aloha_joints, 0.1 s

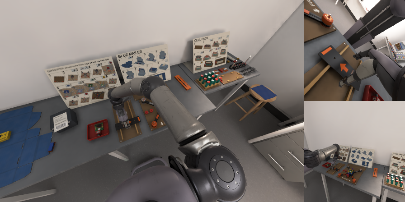R joints 96 -2 40 61 -27 -80 -143, 432 23 42, 0 0 -100, -100 1 0, 80, tips 13 -8 104, 19 84 106, 5 85 106, -9 33 56. Torso joints 813. Base. Head -22 55. Camera 118 -28 665, 53 -21 -82, -38 -93 0
[1.683, -0.044, 0.700, 1.070, -0.467, -1.390, -2.499, 0.99, 0.013, -0.008, 0.104, 0.019, 0.084, 0.106, 0.005, 0.085, 0.106, -0.009, 0.033, 0.056, 0.813, 0.000, 0.000, 0.000, -0.385, 0.961]

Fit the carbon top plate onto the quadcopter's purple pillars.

[1.683, -0.044, 0.700, 1.070, -0.467, -1.391, -2.499, 1.00, 0.013, -0.010, 0.103, 0.020, 0.089, 0.104, 0.005, 0.089, 0.105, -0.009, 0.034, 0.056, 0.813, 0.000, 0.000, 0.000, -0.385, 0.961]
